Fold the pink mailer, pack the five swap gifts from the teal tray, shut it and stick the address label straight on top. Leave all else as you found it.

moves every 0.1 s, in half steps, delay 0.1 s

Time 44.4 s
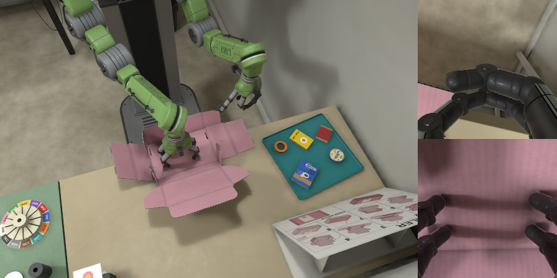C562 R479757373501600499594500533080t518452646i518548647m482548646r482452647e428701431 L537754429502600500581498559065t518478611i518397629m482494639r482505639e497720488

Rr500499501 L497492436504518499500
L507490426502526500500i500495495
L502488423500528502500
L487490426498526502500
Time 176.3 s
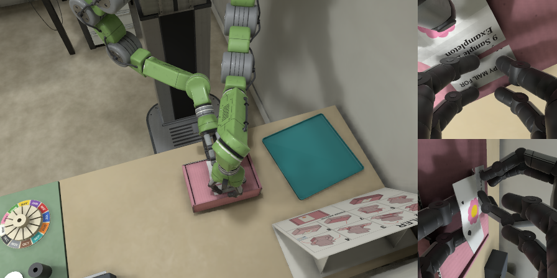C562 R512733358525536410510407466038t518469646i518523647m482523647r482474645e430710455 L518739338501600496596498473014t518515646i518485646m482484646r482516647e525690416

Rt500506500i500491498m500491498r500504500 Lt501502501
R500502502t500512499i500486496m500486496r500511499
Rt500513498i500486495m500485495r500514497
Rt500506499i500493497m500493497r500509498 Lt500503501
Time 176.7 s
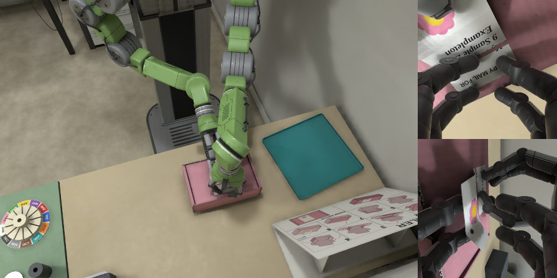C562 R512733358525536410510407465017t518478645i518511643m482511643r482482644e430710455 L518739338501600496596498473015t518515646i518484646m482484646r482516647e525690416

Rt500501500i500500501m500500501r500502500
Rt500499501r500499501 Lt500503501
Rt500497502i500515504m500515504r500490503 Li500493503m500498501
Rt500497502i500514503r500488503
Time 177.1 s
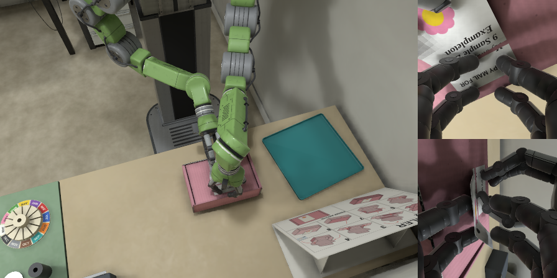C562 R511733358525536410510407465018t518478645i518512645m482513645r482483645e430710455 L518739338501600496596498473015t518516646i518484646m482484646r482516647e525690416

Rr500488503
Rr500491502
hold
R502500500
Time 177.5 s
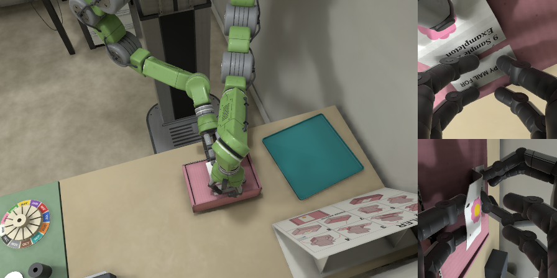C562 R511733358525536410510407465032t518476647i518523647m482523646r482474647e430710455 L518739338501600496596498473015t518516646i518484646m482485646r482516647e525690416

Rr500497500
R500502500504498501500r500498500
R498502500513492505500r500499500 Lt500503502m500497501
R498500500521486506500r500499500
